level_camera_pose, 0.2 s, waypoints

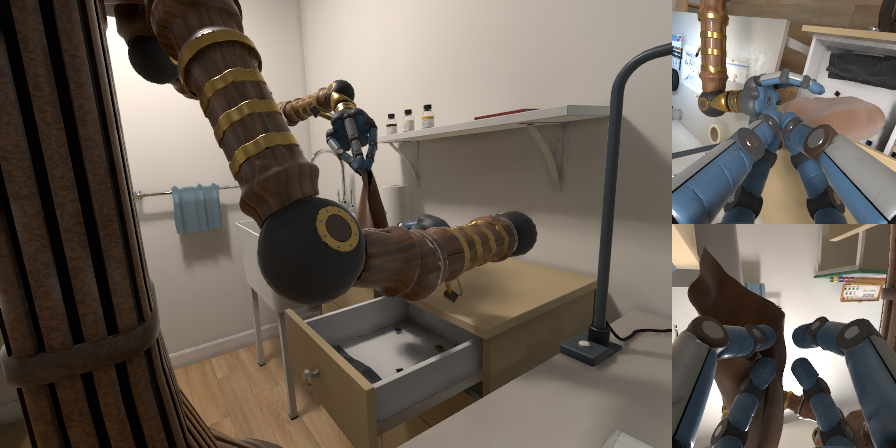R 89 216 758, -74 25 63, -59 -68 -43, 30, tips 0 -25 179, 24 0 179, 0 24 179, -24 0 179. L 58 12 836, 11 71 -69, -98 19 3, 0, tips 0 6 182, 11 -3 184, 2 -13 184, -12 0 182. Base. Camera 494, -1 18 98, 100 7 0
R522554440426525563441432457030t500500500i500500500m500500500r500500500 L515503459511571431402519503000t500500500i500500500m500500500r500500500 B500500500

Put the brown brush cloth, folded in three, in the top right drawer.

R521554441t500500501 Lt500483490i471503484m498528483r525501484
